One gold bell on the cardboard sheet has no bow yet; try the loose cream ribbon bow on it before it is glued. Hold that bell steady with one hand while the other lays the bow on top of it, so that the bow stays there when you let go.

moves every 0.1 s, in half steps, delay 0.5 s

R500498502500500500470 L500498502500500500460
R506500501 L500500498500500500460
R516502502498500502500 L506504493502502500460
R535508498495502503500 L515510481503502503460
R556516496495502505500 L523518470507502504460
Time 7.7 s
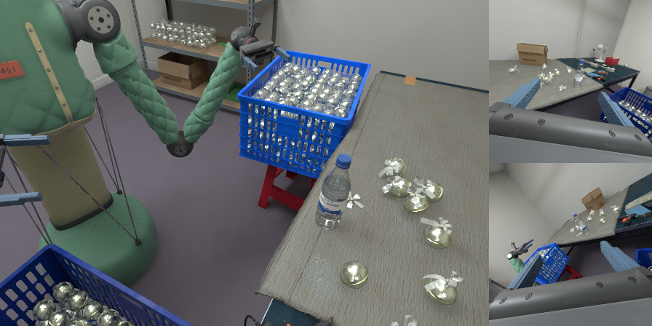C539 R405593360597507522518540410110e233611311 L521591488546507412412512455110e428691516

R576524492494502507500 L530524458509504506460
R588528491492504508500 L537528447511506507476
R596530491492504510500e612540486 L542534440513506507500
R596528491492504510500e611534490 L542534440515506507500
R596530491490504510500e610524492 L543532438515506507500
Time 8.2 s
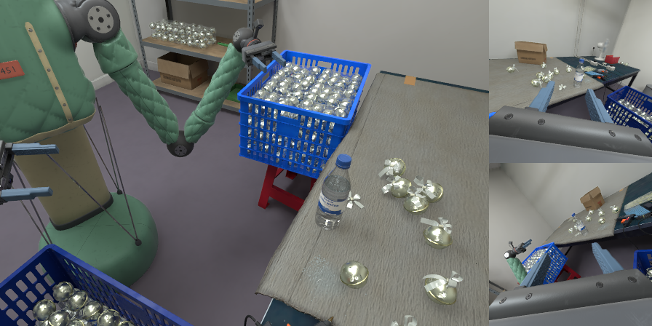C539 R411594359597509521516538409080e238614310 L523593485545510411411511456049e429690516

R594530491490504510500e606520495 L543532438515506507500
R595528489492504508500e605516499 L543534438515506507500
R597530489492504508500e604512503 L545534436515506507500
R595530489492504510500e600506504 L543532436513504507500
R595528489492504510500e601502506 L543532438513504505500
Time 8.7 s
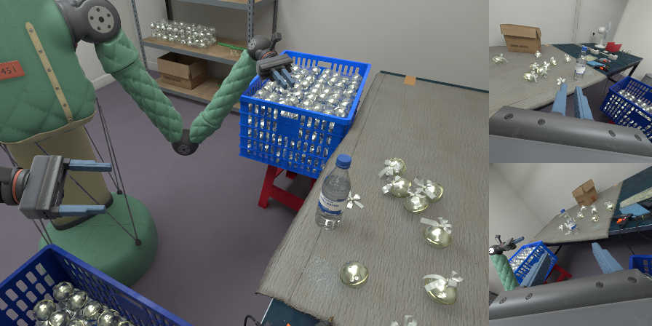C539 R436603356597519518511533406080e265623306 L534602469539523411408510462015e434688516

R595530489492504508500e598500510 L543532438515506505500
R593528488490504508500e595496513 L541532437515506507500
R593528488490504510500e597494516 L541530435515506507500
R595530487492504510500 L541530435515506507500
R595530487492504508500 L543530436513506507500
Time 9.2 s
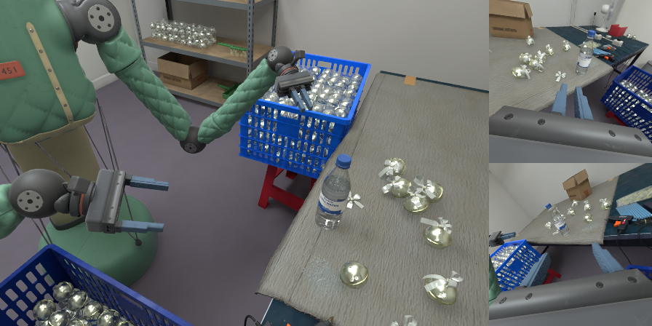C539 R464612353595529513505525403080e293627305 L547613450532538413405508469015e443683514

R595528487492504508500 L543532436513506507500
R593528488492504508500 L541532437515504507500
R593526488490504508500e597484532 L541530437515504507500
R591528488490504510500e596484538 L540532439513506505500
R593528486492504510500 L539534437513506505500
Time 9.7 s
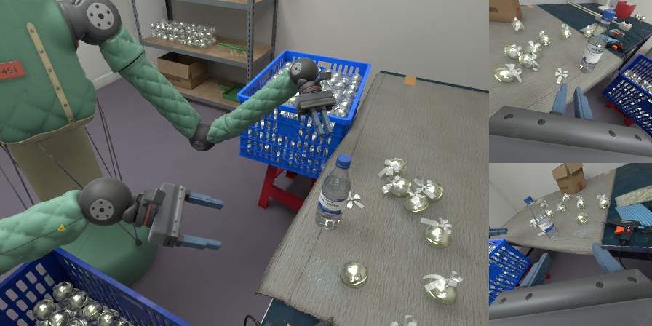C539 R491621349592538507500518402080e319626308 L559623433523552418403505476015e454676510

R593528486492504508500 L532540440511504505500
R593528486492504508500 L525546442507502504500
R585524488492504508500 L515546452
R576520490492504506500 L506542462502500500500
R553514491495504505500 L501532476
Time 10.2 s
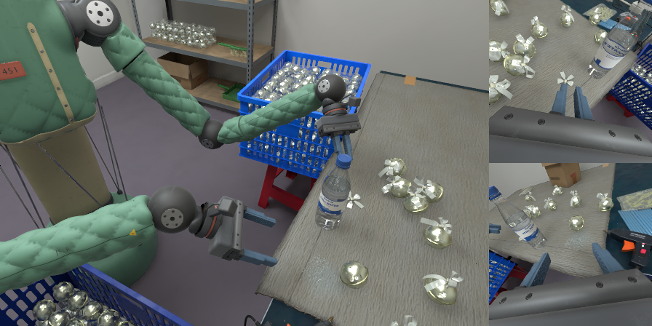C539 R518630346588547501496509400080e344620315 L572634415515563424402502482015e465667501

R532508495495502503500 L502518484
R515502495 L498506491
hold
hold
L498496500
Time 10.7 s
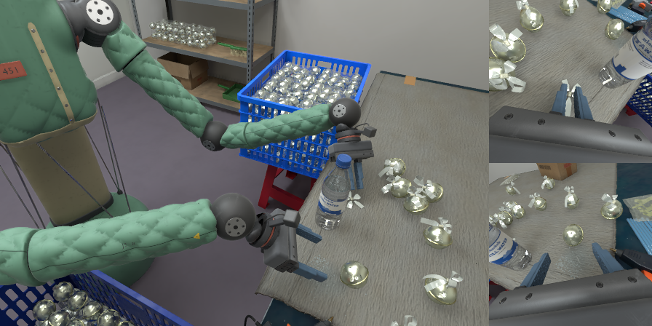C539 R542638342584554495493501400080e368612327 L577647402511568428401499484015e468662493

hold
hold
hold
R496494501 L496492501
hold
R496494501 L496494499
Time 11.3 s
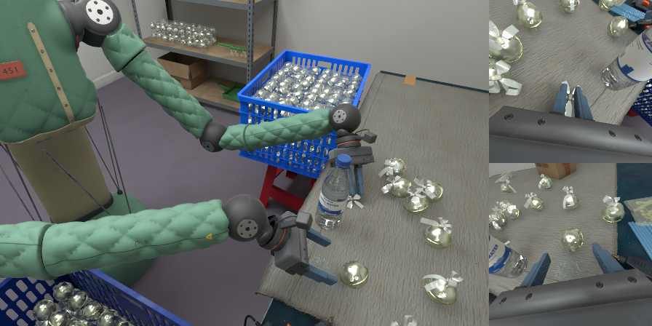C539 R546639341584554494493500400080e373611330 L578649400512568428401500483015e468663492

hold
hold
R506504499 L496500499
R519512498 L495504497498498500500
R536524496 L497508497
R549534493500502500500 L496510499500498498500
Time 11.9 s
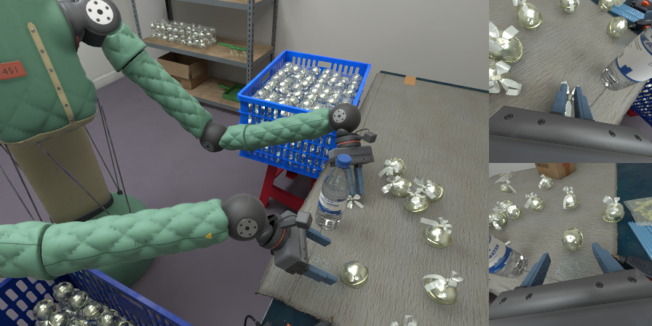C539 R545639341584554494492500400080e373610330 L577649400512568428401500484015e468663492

R550534495 L498508500
R542528495 L496504499
R528518496 L496500499500500500500
R515510497 L496500501
R504504499 L498498502
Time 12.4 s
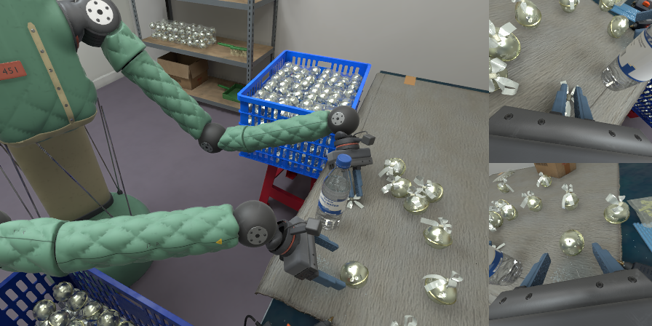C539 R552644340584554494493500400080e377610334 L577651399513567427402500482015e467664491

hold
hold
hold
R496496501500500500497 L498496500500500500497
R496496501500500500496
